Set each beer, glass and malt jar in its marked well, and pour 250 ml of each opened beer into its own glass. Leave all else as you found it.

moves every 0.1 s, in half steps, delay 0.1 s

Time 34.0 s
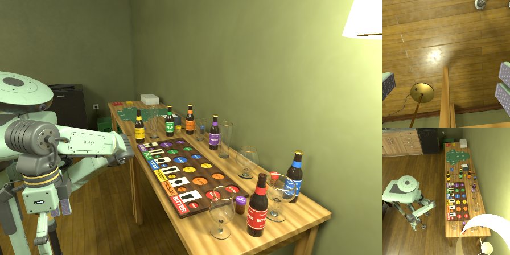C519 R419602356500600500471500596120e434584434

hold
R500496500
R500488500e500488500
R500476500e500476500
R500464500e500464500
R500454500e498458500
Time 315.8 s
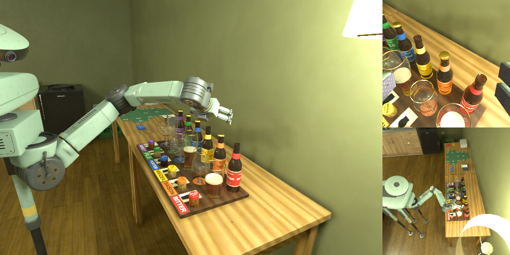C519 R521559460535553577591500459120e430545467

hold
hold
hold
hold
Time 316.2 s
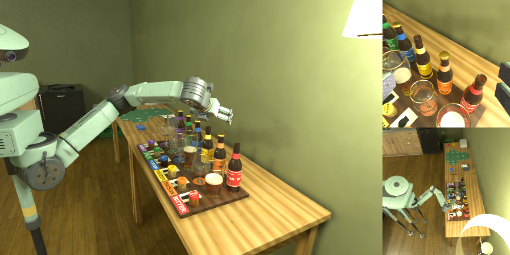C519 R521559460535553577591500459120e430545467

hold
hold
hold
hold
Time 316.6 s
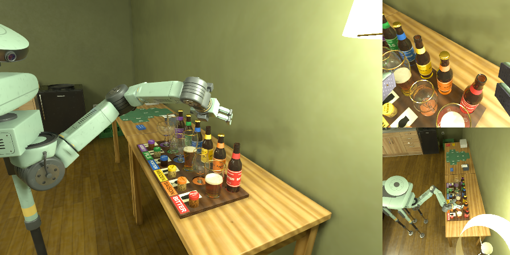C519 R521559460535553577591500459120e430545467

done
